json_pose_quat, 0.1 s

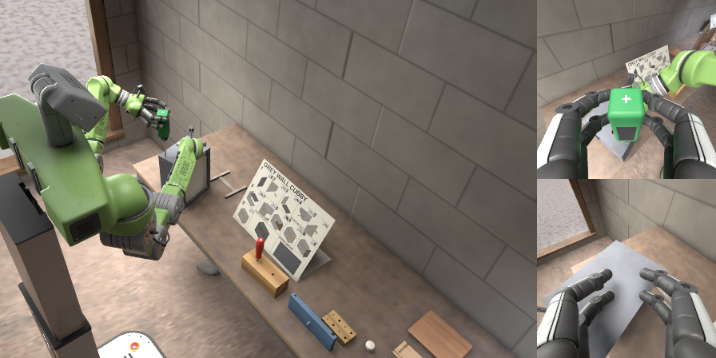R 614 322 1066, 45 63 -63, 82 -58 0, 37, tips 18 -27 147, 18 26 147, -18 27 147, -18 -27 147. L 514 358 1242, 67 -58 -47, -66 -75 -3, 35, tips 19 25 146, 18 -26 146, -18 -25 145, -18 26 146. Base. Camera -240 -983 2340, 53 52 -67, 75 -65 8
{"right": {"position": [0.614, 0.322, 1.066], "rotation": [0.197, -0.802, -0.416, -0.382], "gripper": 0.037, "thumb": [0.018, -0.027, 0.147], "index": [0.018, 0.026, 0.147], "middle": [-0.018, 0.027, 0.147], "ring": [-0.018, -0.027, 0.147]}, "left": {"position": [0.514, 0.358, 1.242], "rotation": [0.172, 0.799, -0.310, 0.486], "gripper": 0.035, "thumb": [0.019, 0.025, 0.146], "index": [0.018, -0.026, 0.146], "middle": [-0.018, -0.025, 0.145], "ring": [-0.018, 0.026, 0.146]}, "base": [0.000, 0.000, 0.000]}

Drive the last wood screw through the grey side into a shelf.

{"right": {"position": [0.614, 0.321, 1.056], "rotation": [0.194, -0.805, -0.417, -0.375], "gripper": 0.038, "middle": [-0.018, 0.026, 0.147], "ring": [-0.018, -0.030, 0.148]}, "left": {"position": [0.516, 0.359, 1.229], "rotation": [0.175, 0.802, -0.311, 0.479], "gripper": 0.020, "thumb": [0.018, -0.012, 0.126], "index": [0.017, 0.024, 0.116], "middle": [-0.018, 0.024, 0.115], "ring": [-0.018, -0.024, 0.115]}}
